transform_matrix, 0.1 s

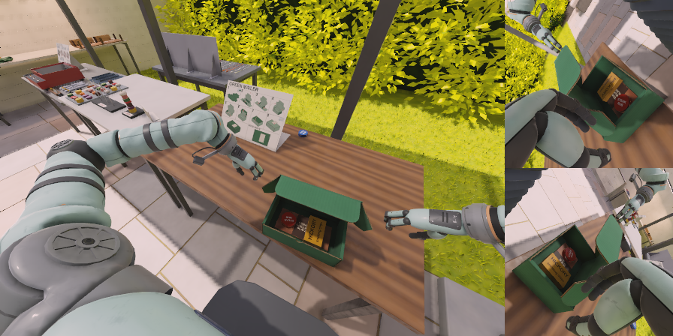R 409 -198 218, 20 1 -98, 9 100 2, 33, tips 13 17 105, 18 62 105, 3 62 105. L 420 215 215, 20 -1 -98, -5 100 -2, 33, tips 12 -17 104, 18 -62 105, 3 -62 105. Base. Head 26 42. Camera 108 37 620, 61 32 -72, 43 -90 -3
right matrix: -0.976 0.085 0.203 0.409 0.088 0.996 0.006 -0.198 -0.201 0.024 -0.979 0.218; gripper: 0.033; thumb: 0.013 0.017 0.105; index: 0.018 0.062 0.105; middle: 0.003 0.062 0.105
left matrix: -0.978 -0.045 0.204 0.420 -0.049 0.999 -0.012 0.215 -0.203 -0.021 -0.979 0.215; gripper: 0.033; thumb: 0.012 -0.017 0.104; index: 0.018 -0.062 0.105; middle: 0.003 -0.062 0.105
base: 0.000 0.000 0.000
head: 0.449 0.734

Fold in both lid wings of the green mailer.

right matrix: -0.924 -0.118 0.364 0.403 -0.095 0.992 0.079 -0.194 -0.371 0.038 -0.928 0.214; gripper: 0.034; thumb: 0.013 0.016 0.105; index: 0.018 0.063 0.105; middle: 0.003 0.063 0.105
left matrix: -0.920 0.160 0.358 0.414 0.136 0.987 -0.090 0.211 -0.368 -0.034 -0.929 0.212; gripper: 0.034; thumb: 0.012 -0.016 0.104; middle: 0.003 -0.063 0.105
